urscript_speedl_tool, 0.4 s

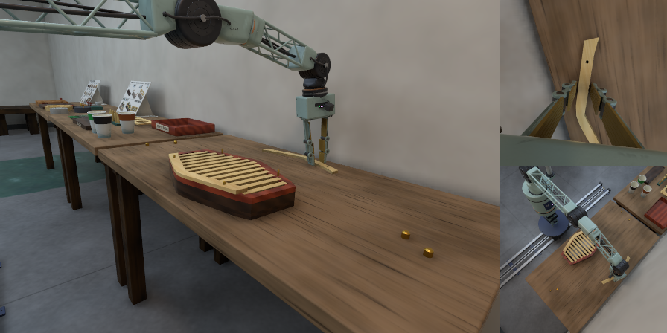R 271 279 1081, 15 99 5, -93 15 -34, 38. Camera 307, 1 29 96, 100 -4 0

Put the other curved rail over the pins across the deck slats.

speedl(in_tool([0.000, 0.000, 0.000, 0.00, 0.00, 0.00]), a=5)
rq_move(255)
